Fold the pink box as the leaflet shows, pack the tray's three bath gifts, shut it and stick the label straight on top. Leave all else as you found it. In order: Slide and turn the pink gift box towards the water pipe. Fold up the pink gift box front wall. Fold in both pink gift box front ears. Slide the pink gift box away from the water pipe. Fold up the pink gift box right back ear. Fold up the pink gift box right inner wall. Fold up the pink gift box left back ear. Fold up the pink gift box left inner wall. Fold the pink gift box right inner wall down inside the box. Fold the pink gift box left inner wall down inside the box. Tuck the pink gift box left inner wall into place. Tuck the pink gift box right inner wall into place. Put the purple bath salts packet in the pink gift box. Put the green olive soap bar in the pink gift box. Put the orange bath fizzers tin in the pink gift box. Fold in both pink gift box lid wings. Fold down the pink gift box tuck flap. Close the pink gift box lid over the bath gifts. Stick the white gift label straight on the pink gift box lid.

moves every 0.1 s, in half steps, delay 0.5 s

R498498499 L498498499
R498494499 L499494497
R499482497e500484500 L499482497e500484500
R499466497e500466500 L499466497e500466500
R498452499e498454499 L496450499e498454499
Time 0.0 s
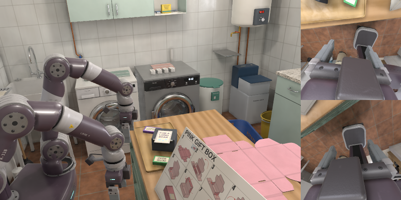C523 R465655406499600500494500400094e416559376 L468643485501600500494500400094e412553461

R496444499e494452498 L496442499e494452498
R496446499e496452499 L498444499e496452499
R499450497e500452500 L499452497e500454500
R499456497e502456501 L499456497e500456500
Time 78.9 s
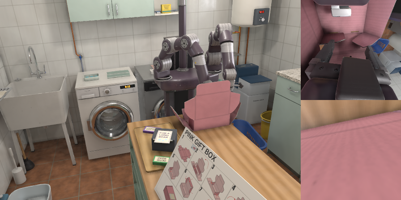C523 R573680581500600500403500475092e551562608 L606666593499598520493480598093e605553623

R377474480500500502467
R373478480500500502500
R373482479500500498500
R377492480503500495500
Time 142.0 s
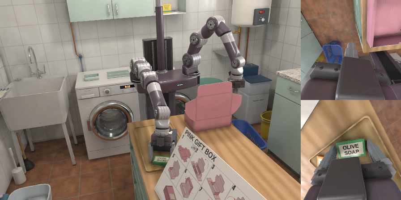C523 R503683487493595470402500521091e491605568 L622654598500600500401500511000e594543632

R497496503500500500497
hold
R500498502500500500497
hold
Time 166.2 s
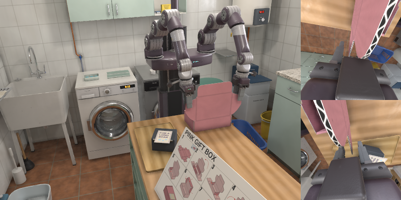C523 R543642554508600503523502403040e524527590 L616642570491600500477498597040e610529611

R501498504
hold
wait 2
L500496502500500500460
hold
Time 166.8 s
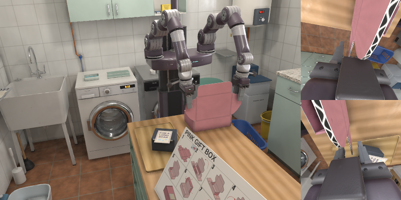C523 R543642554508600503523501403040e524527590 L616642570492600500477498597040e610529611

hold
hold
hold
hold
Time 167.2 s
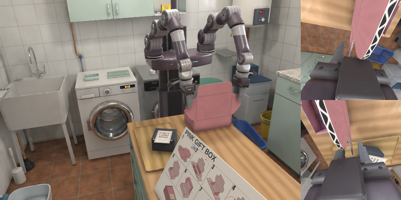C523 R544642554508600503523501403040e524527590 L616642570492600500477498597040e610529611

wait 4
L496498507500486500500
L492498517500460500500
R500500502500500500460 L486498523500432500500
L480498530500412498500
R498498501 L474498531500400498500
L467498527500394498500
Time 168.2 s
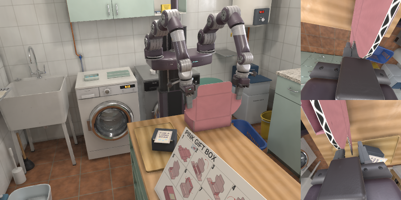C523 R543642554508600503523501403040e524527590 L616642570492600500477498597006e610529611

L462498520502392499500
L458498513502390499500
R500498508500516500500 L458498504500390498500
R500498518500542500500 L458500494499394498500
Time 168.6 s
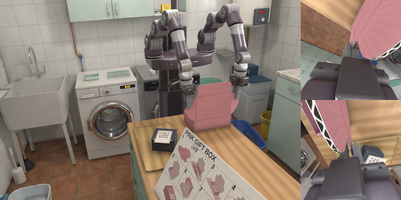C523 R544643554508600503523501403006e524528590 L614641574493600496438499578006e608525613

R502498527500566500500 L462500489498400500500
R506498536500586500500 L466500486500406500500
R513498538500600500500 L475500484500420498500
R521498540500608500500 L483500486500438498500
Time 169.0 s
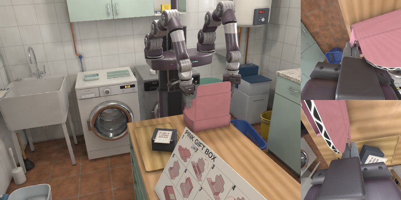C523 R543643554508600503523501403006e524528590 L607641578499600493401500512006e602522614

R528498536500610500500 L488500491502466500500
R534498531500610500500 L496500501502496500500
R537500525500610500500 L506500510501532502500
R539500518500608500500 L518500519501572502500
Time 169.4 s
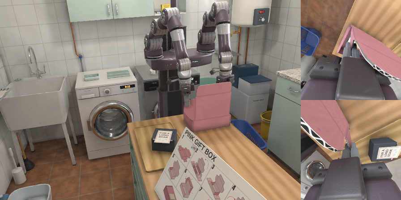C523 R543643558508600500489501401006e525525592 L600641576504600493414500448006e595523613

R539500509500602500500 L528500521502598500510
R536500503500594498500 L533502518502606500503
R531500499500582498500 L534500512501598502516
R523500497500564500500 L530500505501582502500
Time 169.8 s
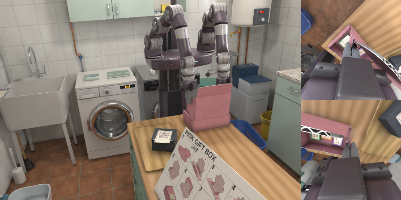C523 R548642565504600493417500445006e530522597 L598641574507600495438500422006e593524612

R513500497500536500500 L520498503500558500500
R500500502500504498500 L508498502500528500500
R484500506500466498500
R471500509500428498500
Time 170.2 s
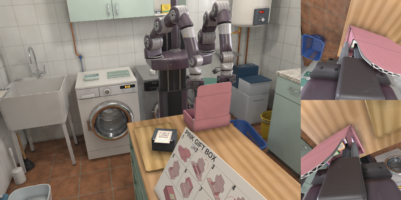C523 R555642567498600492401499516006e537524600 L603641577502600492404500473015e598522614

R462500505500406498510
R459500498500396500503
R463498493500402500513
R471498491500418500500
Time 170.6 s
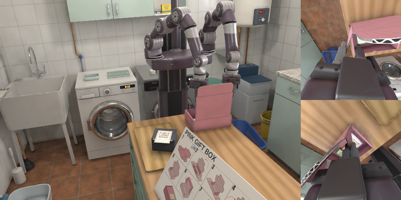C523 R559642566495600493409499542006e539525600 L608641578498600493401499515030e603522614

R481500493500444500500
R490500500500472500500
R495498503
hold
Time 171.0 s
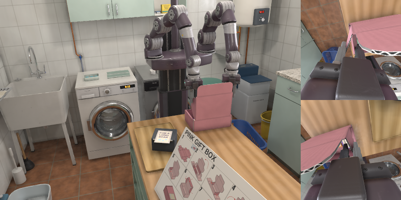C523 R552642567501600493402500482015e534523599 L607641578498600493401499515030e603522614

R500498502
hold
hold
hold
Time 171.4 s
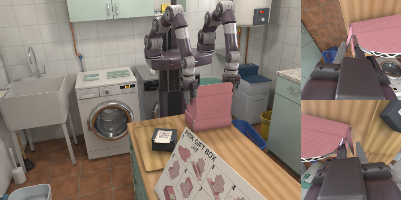C523 R548643565505600494418501443029e530522597 L607641577498600493401499515030e603522614

R499454504 L502460499500506500500
R499412504500496500506 L506426499500516500503
R498400500500474502500 L506424518500534498500
R495414495501452504505 L507448539503550497503
R497436489501438504500 L507478549505560497500
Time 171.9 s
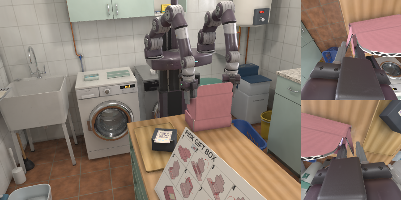C523 R548642565505600494418501442029e530522597 L607641578498600493401499515030e603522614

R497454485501432504506 L506498553505564497500
R497466485502430507500 L505510557505564495500
R497466487501430506500 L501514558505562495500
R498468491501432504500 L486530556505560497500
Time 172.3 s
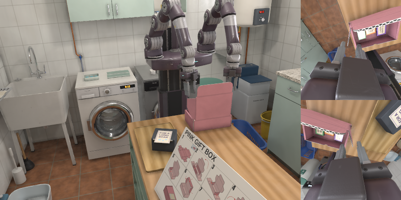C523 R548627565505600495426500433041e526513603 L609629579498600493405500532034e602515620

R506468493501434504500 L471552553504558499500
R533470491501440504500 L453576540502550499500
R565472495501450504500 L442592527500542498500
R598482501503472503500 L440600520500536500500
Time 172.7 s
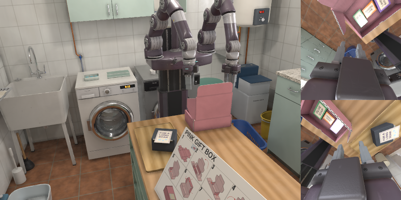C523 R547618562503600498466499406047e524509606 L610629590499600498429501571034e603511625

R616496505e536522496 L446602518500530502500e464588434
R591538507e557548485 L464602512498518501500e474594436
R552576504 L482598508498508500500e488594446
R520588503500500498500e521540482 L493582504e496582466
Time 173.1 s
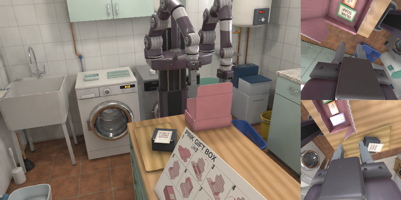C523 R552611560501600500512500401047e524508607 L603642600500600500462500592034e601516621

R503570503e518540478 L496560501498500500500
R497540503 L498532501
hold
hold
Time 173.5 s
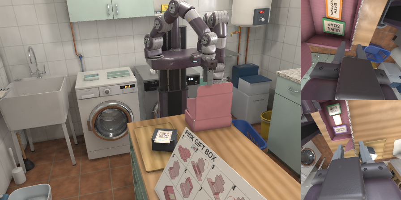C523 R571615561499600501520501402047e536515606 L594664603500600501480499598034e594534608

hold
R500500502500500500460 L500498502500500500466
R498500501500500500460
R498498501500500500460
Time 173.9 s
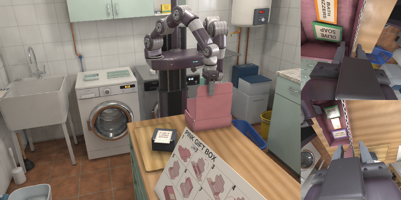C523 R573627561500600501520501402047e540524602 L593675603500600500480500598034e593548603

hold
R500498502
R500498502500500500460
R500498502500500500486
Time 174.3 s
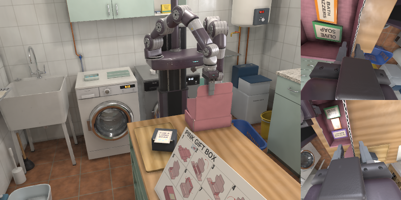C523 R573627561500600501520501402047e540523602 L593675603500600500480500598011e593548603

hold
hold
hold
hold
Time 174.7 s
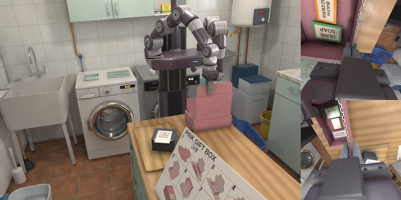C523 R573627561500600501520501402007e540523602 L593675603500600500481500598006e593548603

hold
R499500498498500500500
R502502474492500498500
R508506449482500496500
R512516433472500495500
R511528427463500493500
R511540429455500491500
R510548434452500493500
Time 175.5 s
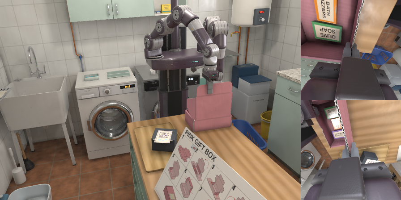C523 R573627560500600501520501402006e540524601 L593675603500600500480500598006e593548603

R507552446457500492500
R506552456461500493500
R507550469461498493500
R505546479461498493500
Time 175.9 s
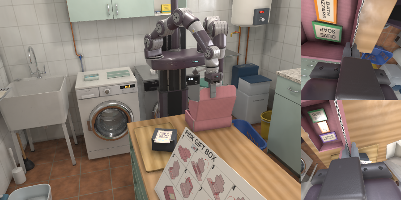C523 R575629548503599485519484403006e541527599 L593675603500600500480500598006e593547603

R505536489465498492500
R501522496479500495500
Re490530514 Le500500498
hold
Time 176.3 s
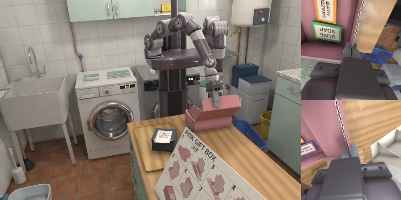C523 R577638536508590458517457411006e544535598 L593675603500600500481500598006e593548603

hold
hold
R496472524514498501500
R491444545528498505505
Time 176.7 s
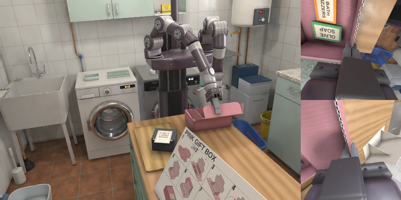C523 R579646531513576436515435426006e542550604 L593675603500600500480500598006e593548603

R487432565528500505500
R485438572520500503523 L498498501500500500523
R484450574
R486464569500500500517 L498492501
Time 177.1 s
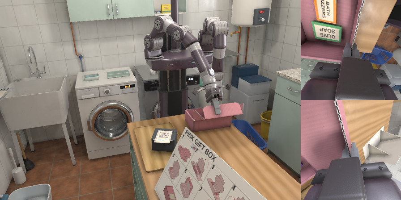C523 R579646531512575436515434426006e541551604 L593675603500600500481500598006e593547603

R489480553494500499500 L500464500
R494484535494500499500 L500432500
R491464537496500499500 L500418502
R489436547 L499424504
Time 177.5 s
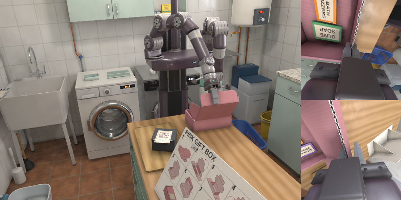C523 R576634542510585449516448416030e541531606 L593675603500600500481500598014e593548603

R487422553 L499452504
R488428549 L498480501
R493456531
R497484512
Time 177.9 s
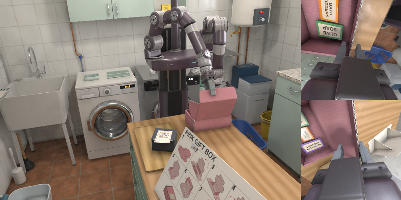C523 R575628553511584447516446417047e538525615 L593668603500600500480500598029e593540605

hold
hold
R463502493518500504506 L530488495500500500511
R428504485533500508513 L561476486500500500520
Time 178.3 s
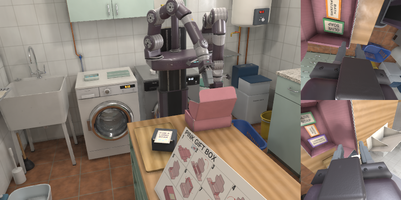C523 R572614563511583446516445418047e533513624 L593657603500600500480500598029e593530610

R413506477539500507500 L575472477
R415508476539500507500e472482438 L576472475e535490510
R415506477539500507500e484496463 L574472477500500500505e553482519
R414510473541492510500e465518440 L573466462498510500500e532490514
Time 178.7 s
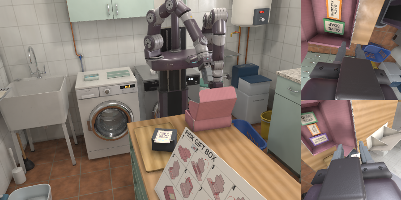C523 R572613563511584447516445418047e532511625 L593657602500600500480500598029e593530609

R413520467543478510504e481522460 L568464438498524500507e537494509
R438528458533460510500e480552427 L550462411500542500500
R474542455517444506500 L523470395500554500504
R501548455505436503500 L509472385499562498500
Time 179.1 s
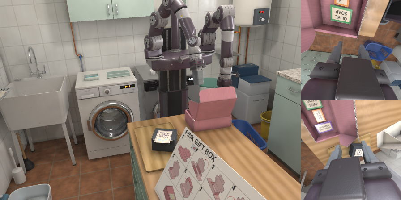C523 R559614560507594466518466408060e527506614 L605653599500600500480500598049e604527612

R512548458500434502500 L503474385498564500500
R524552467498436501500 L494472396500560500500
R536560478496442499503 L481476407498554500500
R542558496496460499500 L466484436498536500500
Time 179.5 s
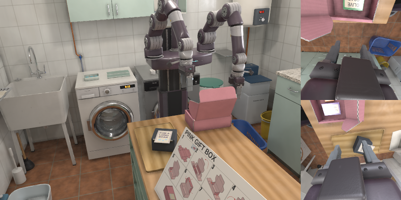C523 R540618552501600497534497406064e521512601 L621646586499600500497500600061e612525614

R545546511 L451492474498516500500
R534526514 L459496498
R514510510498500500500
L495498505500500502500
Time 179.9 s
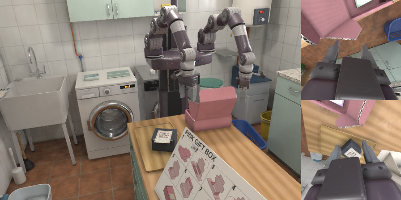C523 R542629543500600501572501431064e523524591 L622640562500600501541499591065e609531608

R500498502
L500500500
hold
R498498516 L496498516
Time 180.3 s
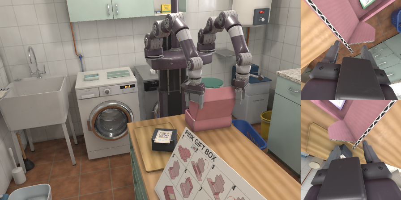C523 R551639543500600500583500444067e529532589 L614638553501600500556499583065e604534605

R495500536 L490498535
R494500550 L487498546
R494500552 L486500550
R494502550 L486500550
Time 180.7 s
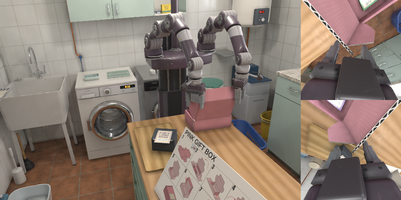C523 R551639543500600500583500444067e529533589 L613638554500600500556500583065e604534605

R497502549 L487502546500502500500
R499502549 L483502545
R503502548502502500500 L480502542
R514502543 L470502532
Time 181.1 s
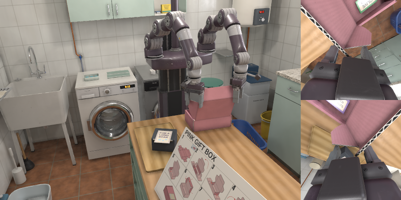C523 R550639549501600500583499444067e530529591 L612638559500600500556500583065e603530607

R529504532500500500500 L461504517
R533510526 L460510511
R526516527 L468514515
R513522532 L478522523
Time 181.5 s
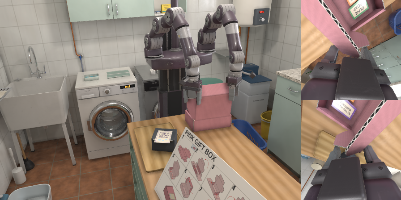C523 R550640559501600499583499444067e530525595 L609639568500600500556500583065e602525610

R498528534500500500497 L488528532
R490534535 L494534535
R486540534 L495538536
R489542530 L497540530
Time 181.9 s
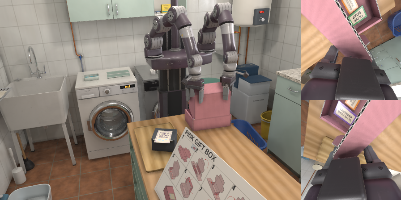C523 R554641566500600500583500444067e534524598 L602640573500600500556500583066e598524611

R492542527 L497540528
R493532519 L497530520
R495518511503498503500
L499510506
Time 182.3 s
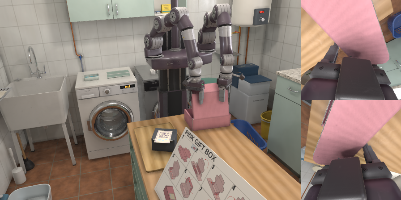C523 R555646572501600498582498443065e537526599 L599645578500600499556501583066e597526610

hold
R497508503505498505508
L497506503507500498506
hold
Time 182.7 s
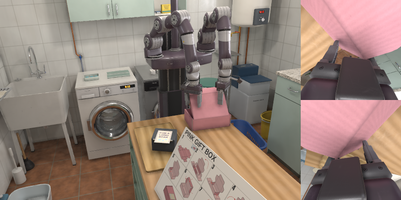C523 R554653577502600498582497443067e538530598 L599652583499600498556502583069e597529609

hold
R465498508503510505510
R434488511503522505507
R436468509501540502500
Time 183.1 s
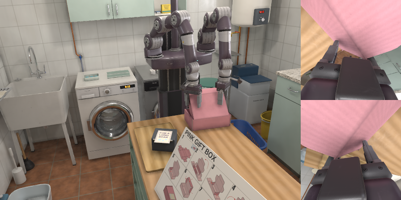C523 R554653577503600498583497444067e538530598 L599652584498600497556503583070e598529609

R456454512502554500506 L497500503500502498500
R474446512502562500500
R483446512502564500500
R491446510500564500500
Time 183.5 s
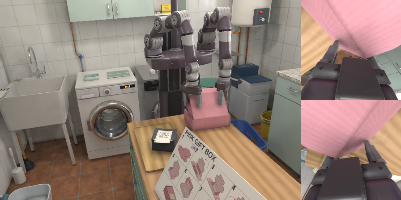C523 R552653578501600499581498442077e537530598 L599653583498600498556502583067e597530609

R504444509500560500500
R545446511502540500500
R587452513502518500500
R605466517
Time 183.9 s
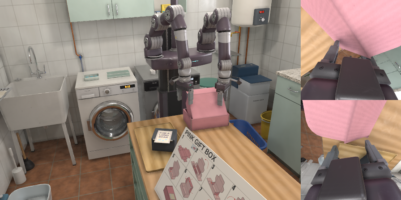C523 R542645579501600500556499417080e530521600 L599653584500600500556500583066e597530608

R602484522
R581504524500500500500
R558514522
R529510515
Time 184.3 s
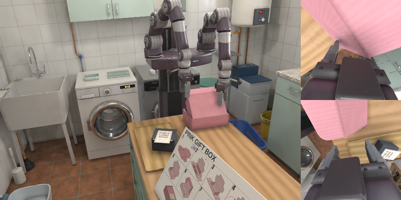C523 R544634581501600500519500402080e528513607 L599653584500600500556500583066e597530608

R511504507 L497498503
hold
hold
hold
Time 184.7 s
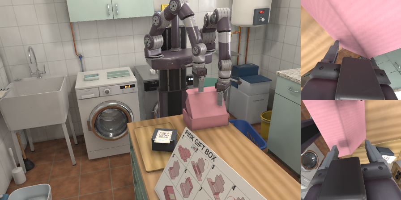C523 R564630585499600499516500401080e538513612 L599653584500600500556500583066e597530608

hold
R488510507500498500500
R478524515500496500500
R480534522
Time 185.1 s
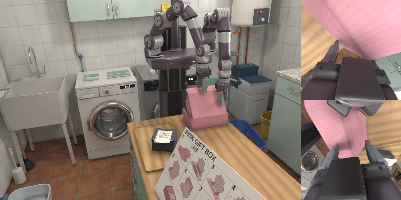C523 R568632587500600500516500401080e541515613 L599653584500600500556500583066e597530608

R488536526500498500500
R493538527
R494538525 L503498495
R494538523 L522492468
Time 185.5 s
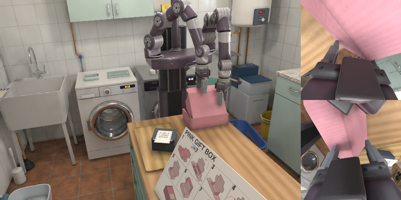C523 R567633587500600500517500402080e541515613 L599653584500600500556500583066e597530608

R495534519 L540486438
R497522512 L541488407
L530496392500496500473
L502510414502478509500
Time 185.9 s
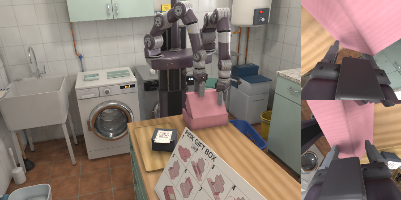C523 R564641592500600500519500402080e543519612 L599653584500600500556500583066e597530608

L475522449502458517461
L457528481503444523500
L450530502504440526489
L446530512504440528500
